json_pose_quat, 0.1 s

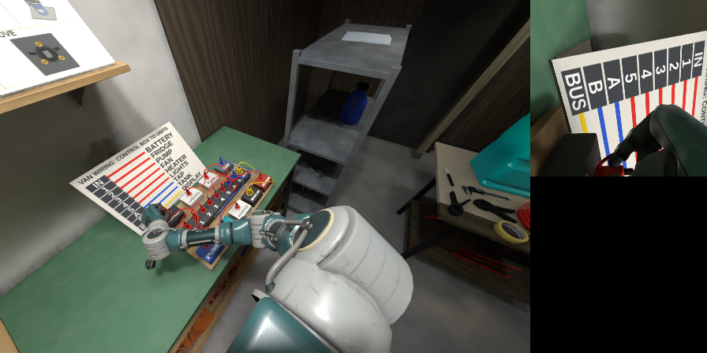R 637 -111 880, 40 -63 -66, 91 33 23, 0, tips 10 38 123, 17 57 126, 7 45 63, -10 43 56, -22 42 51. Base. Head -54 49. Camera 98 -64 1521, 39 -53 -76, -80 -59 0
{"arm": {"position": [0.637, -0.111, 0.880], "rotation": [0.385, 0.561, 0.720, -0.140], "gripper": 0.000, "thumb": [0.010, 0.038, 0.123], "index": [0.017, 0.057, 0.126], "middle": [0.007, 0.045, 0.063], "ring": [-0.010, 0.043, 0.056], "little": [-0.022, 0.042, 0.051]}, "base": [0.000, 0.000, 0.000], "head": [-0.935, 0.856]}

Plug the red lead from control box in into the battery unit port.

{"arm": {"position": [0.635, -0.114, 0.872], "rotation": [0.382, 0.561, 0.720, -0.145], "thumb": [0.018, 0.064, 0.111], "index": [0.022, 0.025, 0.109], "ring": [-0.010, 0.044, 0.055], "little": [-0.021, 0.041, 0.051]}}
